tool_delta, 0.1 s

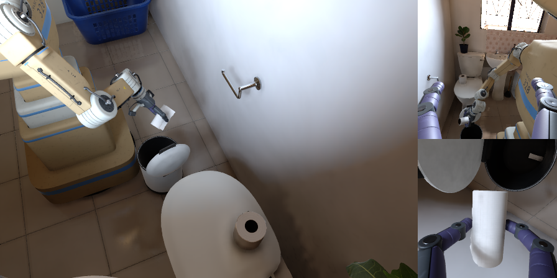R -174 1061 814, 48 87 -5, -63 38 68, 43, tips 0 -29 146, 0 31 147. L -412 488 1122, 30 7 -95, -94 -12 -31, 126, tips 0 75 146, 0 -74 147. Camera 1537, 2 83 55, 100 -2 0

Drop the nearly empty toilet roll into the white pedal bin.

R542516514498503515485t500506499i500490498 L500500500500500500500
